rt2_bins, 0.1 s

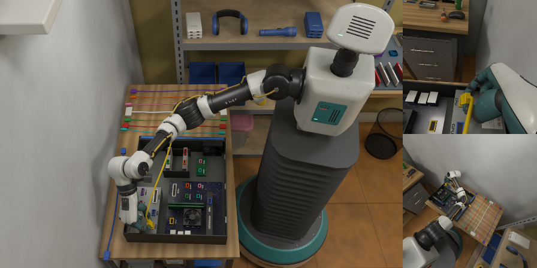R 484 -522 101, -4 47 -88, 100 -6 -7, 5, tips 10 32 124, 19 59 125, 7 45 63, -10 43 56, -22 42 51. Base. Camera 866 -237 1215, -58 -14 -81, -24 97 0

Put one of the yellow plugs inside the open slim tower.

0 128 129 129 127 131 128 255 128 132 125 129 124 125 128 128 128 128 128 128 128 128 128 128 128 128
